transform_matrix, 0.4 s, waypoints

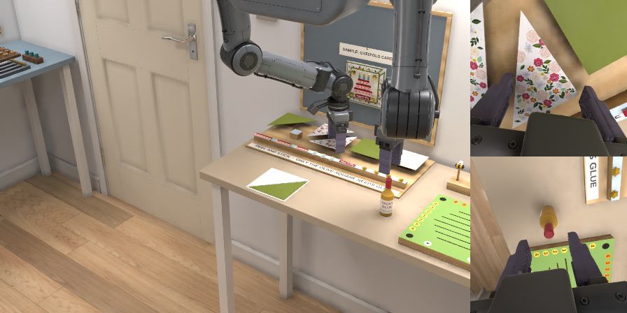R 162 -183 157, 0 1 -100, 100 0 0, 50. L 385 107 40, 0 0 -100, -70 -71 0, 88. Base. Camera -1146 -764 963, 67 57 -48, 63 -77 -4
right matrix: 0.001 1.000 0.001 0.162 1.000 -0.001 0.005 -0.183 0.005 0.001 -1.000 0.157; gripper: 0.050
left matrix: 0.711 -0.703 0.002 0.385 -0.703 -0.711 -0.001 0.107 0.002 -0.001 -1.000 0.040; gripper: 0.088
base: 0.000 0.000 0.000

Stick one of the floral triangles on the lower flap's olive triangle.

left matrix: 0.712 -0.703 0.002 0.384 -0.703 -0.712 -0.001 0.107 0.002 -0.001 -1.000 0.047; gripper: 0.081
